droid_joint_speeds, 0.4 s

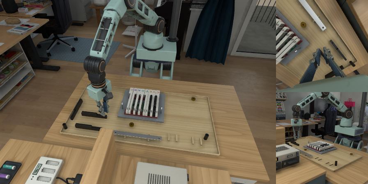R joints 29 49 16 77 -14 57 -75, 591 -195 107, -1 1 -100, 90 -43 -1, 15. Torso joints 320. Base. Camera 1150 56 779, -73 -10 -68, -14 99 0

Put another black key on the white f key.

[0.12, 0.63, 0.14, -1.04, -0.21, 0.42, -1.12, 0.90, 0.000, 0.000, 0.000, 0.000]
